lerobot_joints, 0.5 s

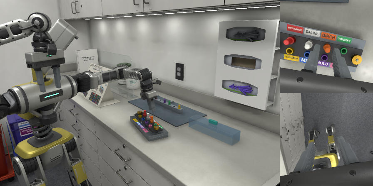R joints 151 27 -114 83 141 -105 51, 370 -135 406, 0 0 -100, 0 -100 0, 47. L joints 81 87 -72 114 81 -97 86, 368 445 127, 10 17 -98, 88 -48 0, 26. Torso joints 446. Base. Camera 1080 -510 610, -61 73 -31, 77 63 -4
{"right_j1.pos": 151.2, "right_j2.pos": 27.1, "right_j3.pos": -114.0, "right_j4.pos": 83.3, "right_j5.pos": 141.5, "right_j6.pos": -105.0, "right_j7.pos": 51.4, "right_grip.pos": 42, "left_j1.pos": 80.7, "left_j2.pos": 87.4, "left_j3.pos": -72.1, "left_j4.pos": 113.7, "left_j5.pos": 81.5, "left_j6.pos": -97.3, "left_j7.pos": 86.2, "left_grip.pos": 24, "t1.pos": 445.8, "forward.pos": 0.0, "left.pos": 0.0, "turn_left.pos": 0.0}

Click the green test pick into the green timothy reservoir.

{"right_j1.pos": 151.2, "right_j2.pos": 27.1, "right_j3.pos": -114.0, "right_j4.pos": 83.4, "right_j5.pos": 141.5, "right_j6.pos": -105.0, "right_j7.pos": 51.4, "right_grip.pos": 42, "left_j1.pos": 88.6, "left_j2.pos": 96.7, "left_j3.pos": -78.6, "left_j4.pos": 99.7, "left_j5.pos": 82.5, "left_j6.pos": -95.4, "left_j7.pos": 63.6, "left_grip.pos": 36, "t1.pos": 446.2, "forward.pos": 0.0, "left.pos": 0.0, "turn_left.pos": 0.0}
